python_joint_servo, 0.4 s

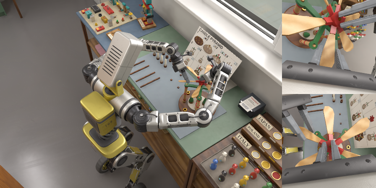R joints 93 45 -74 69 117 -91 -59, 536 -209 285, 3 58 -82, 100 -4 0, 13. L joints 93 8 -80 75 108 -63 35, 471 -147 267, -1 -66 -75, -49 -65 58, 36. Torso joints 355. Base. Camera -423 -808 1508, 39 49 -78, 75 -66 -4
right.servo_j([1.626, 0.792, -1.285, 1.213, 2.035, -1.584, -1.024])
right.gripper.move(0.013)
left.servo_j([1.628, 0.139, -1.401, 1.308, 1.884, -1.097, 0.607])
left.gripper.move(0.036)
torso.move(0.355)
base.move(0.000, 0.000, 0.000)

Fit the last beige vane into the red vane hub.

right.servo_j([1.623, 0.791, -1.288, 1.211, 2.034, -1.585, -1.025])
left.servo_j([1.628, 0.139, -1.399, 1.304, 1.885, -1.100, 0.603])
left.gripper.move(0.052)
